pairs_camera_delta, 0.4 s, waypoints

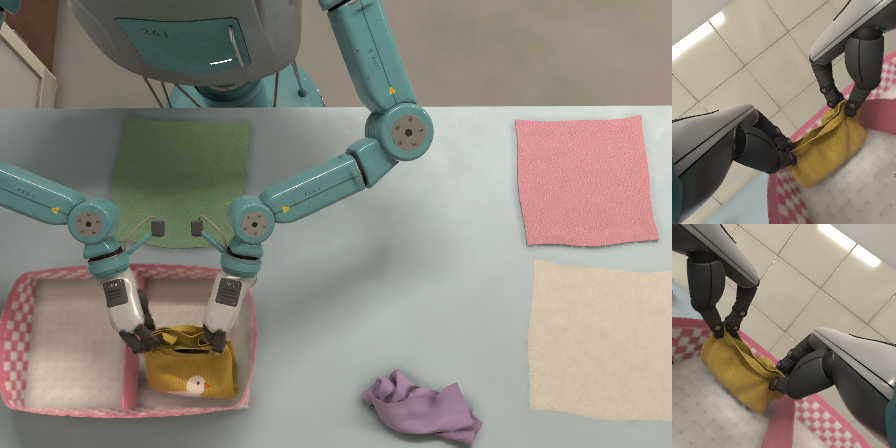R -310 193 1140, 20 66 73, 16 71 -68, 0, tips 17 35 125, 22 52 126, 6 50 126. L -199 192 1139, -18 66 73, 14 -72 68, 0, tips 15 -38 125, 22 -49 125, 6 -48 124. Base. Camera 2042, 0 -23 -97

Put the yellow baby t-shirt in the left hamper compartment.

R: position x=+0 y=-22 z=+32 rotation rx=+6.1 ry=-1.5 rz=-0.2 grip=-1 thumb thumb_x=+3 thumb_y=+34 thumb_z=-15 index index_x=-4 index_y=-23 index_z=-11 middle middle_x=-1 middle_y=-12 middle_z=-7 | L: position x=+0 y=-21 z=+32 rotation rx=+6.0 ry=+1.3 rz=+0.8 thumb thumb_x=+5 thumb_y=-33 thumb_z=-16 index index_x=-3 index_y=+21 index_z=-11 middle middle_x=-1 middle_y=+7 middle_z=-5
